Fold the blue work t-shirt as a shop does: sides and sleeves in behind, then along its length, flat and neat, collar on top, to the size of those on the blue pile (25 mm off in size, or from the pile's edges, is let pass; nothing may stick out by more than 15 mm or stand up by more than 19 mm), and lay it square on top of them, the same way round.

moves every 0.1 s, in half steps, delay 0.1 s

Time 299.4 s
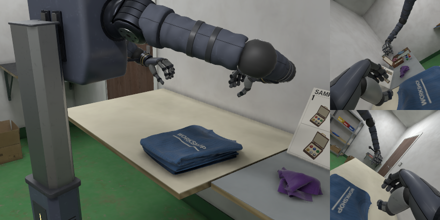C519 R564594573470582549457443570030t515524624i521570625m504570625r488570622l472572609e555546469 L499602651544577454447564556030t515476624i521430625m504430625r487430622l472428609e415533658

R498532501e500536500 L500534500e500534500
R500542500e500540500 L500542500e502542499
R500552500e501546502 L500550500e504548499
R500552500e499546502 L500550500e504550499
R500542500e500540500 L500542500e502542499
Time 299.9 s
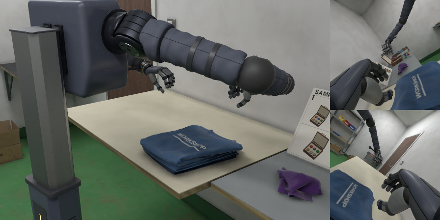C519 R564606573470582549457443570030t515524624i521570625m504570625r488570622l472572609e555557469 L499615651544577454447564556030t515476624i521430625m504430625r487430622l472428609e415545658

R500536500e500538500 L500536500e500538500
R499534498e500538500 L498534499e498536501
R499534498e500536500 L498534501e500534500
R500534500e500534500 L500534500e500536500
R500534500e500534500 L502536499e500536500
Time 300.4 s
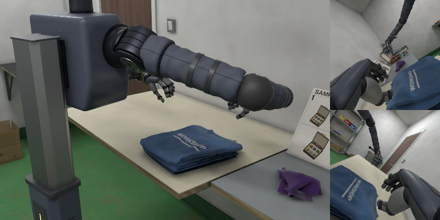C519 R564616573470582549457443570030t515524624i521570625m504570625r488570622l472572609e555568469 L499625651544577454447564556030t515476624i521430625m504430625r487430622l472428609e415555658

R500536500e500536500 L500536500e500536500
R500534500e500536500 L500534500e500534500
R500534500e500534500 L498532501e500534500
R498530501e502532499 L500530500e500532500
R498536501e502536499 L500536500e500536500
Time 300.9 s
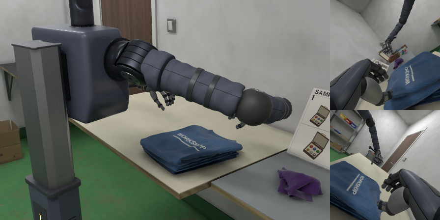C519 R564625573470582549457443570030t515524624i521570625m504570625r488570622l472572609e555577469 L499634651544577454447564556030t515476624i521430625m504430625r487430622l472428609e415565658

R500542500e500542500 L500542500e500542500
R500542500e500542500 L500542500e500542500
R500542500e500542500 L500542500e500542500
R500540500e500542500 L499540498e500542500
R499538498e500540500 L499538498e500538500
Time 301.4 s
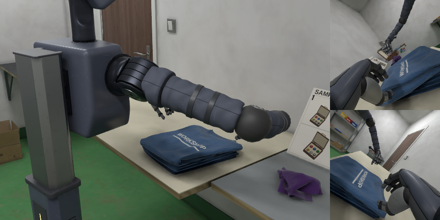C519 R564637573470582549457443570030t515524624i521570625m504570625r488570622l472572609e555589469 L499646651544577454447564556030t515476624i521430625m504430625r487430622l472428609e415577658

R500532500e500536500 L498532501e498534501
R500522500e501530498 L500522500e496526501
R500510500 L500512500
hold
hold
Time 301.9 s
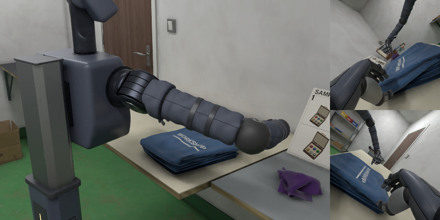C519 R564642573470582549457443570030t515524624i521570625m504570625r488570622l472572609e555595469 L499651651544577454447564556030t515476624i521430625m504430625r487430622l472428609e415582658

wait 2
L500500500
Lt506497501i500495501m500499501
Lt530483497i501480501m500488503r500494501l500499500
Lt548463484i503453492m500455501r498471501l496488499
Lt546446467i505436474m500437491r497452495l492471493
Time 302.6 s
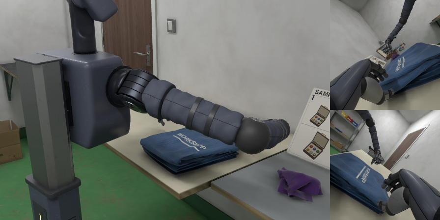C519 R564642573470582549457443570030t515524624i521570625m504570625r488570622l472572609e555595469 L499651651544577454447564556032t533468624i521418627m504424627r487427622l472428609e415582658

Lt519439456i505448472m501437480r496442482l489457482
Lt492451462i503472480r497452475l492462478
Lt487474480i501490490m501483488r498472480
Lt490490493m500493493r499488489
Lt495497498m500495494l499497497
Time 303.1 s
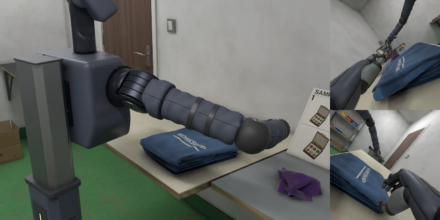C519 R564642573470582549457443570030t515524624i521570625m504570625r488570622l472572609e555595469 L499651651544577454447564556028t559398576i526358598m505353609r482357600l461379587e415582658

Rt506502500i500505501m500501501 Lm500496495
Rt530516497i501523500m500514504r499507501l500501500 Lm500496496
Rt548536484i503550490m500537503r498524502l497510500
Rt546554468i505560479m500566489r496553493l492526494 Lm500499499
Rt520561456i504546476m500567475r496563479l489541484
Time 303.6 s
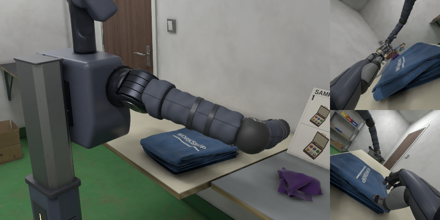C519 R564642573470582549457443570039t553545618i523604622m504594630r486584624l471578609e555595469 L499651651544577454447564556030t555396574i526357597m504346602r482355598l460377586e415582658

Rt491550462i502522484m501546475r497549475l491538479
Rt487528478i501508492l496522486
Rt489511493i501507494m500507493r499509491l499508493
Rt496503499i501506494l499505495
R507504494498500499500r500502498 L496502507502502501500
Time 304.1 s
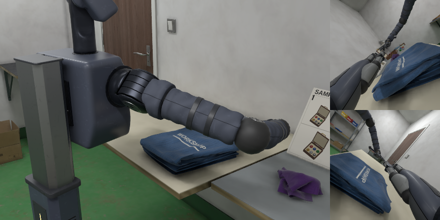C519 R564642573470582549457443570029t558603575i527642599m504653603r482644599l461619589e555595469 L499651651544577454447564556030t555396574i526357597m504347602r482355598l460377586e415582658

R516508483493500496500t498501499e499502496 L489506520505502505500e494508500
R525510477488500495500i500499500e499502496 L485510527508502506500e490512501
R525512477488500495500t500500499i500499500 L483510529508502506500e494510500
R525510479490500492500i500503496 L485510527508502508500e494510500
R524514481488500493500 L486512525508502508500e496512499
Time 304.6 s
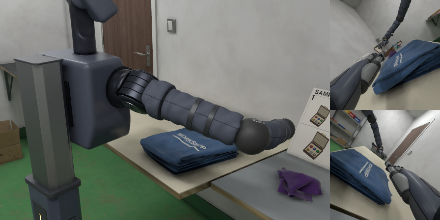C519 R570645568474587542455451574027t555604574i526639603m504653602r482645597l460623585e555594468 L495653657540581458445558560030t555396574i526357597m504347602r482355598l460377586e413585658

R521516484488500493500 L487514522508502508500e499508498
R519516486488500493500 L491514519508502508500
R519518486488500493500 L492516517508502508500
R518518491487500491500i500499500 L494516514510504508500
R519522493485500490500i500503496 L494518514513504509500e506504498
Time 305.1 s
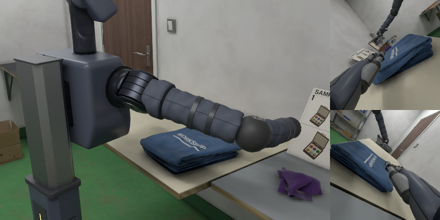C519 R576650563480593531452463579028t555604574i526641601m504653602r482645597l460623585e556593470 L492658663532588464442548566030t555396574i526357597m504347602r482355598l460377586e415586658

R519526493485498490500 L495520514513502509500e504506499
R517528493485498492500 L495524514511502509500
R517530495485500492500 L495524514511504509500
R517530495485500490500i500499500 L495524512511502511500
R515528496487498489500i501503496 L496524509513502511500
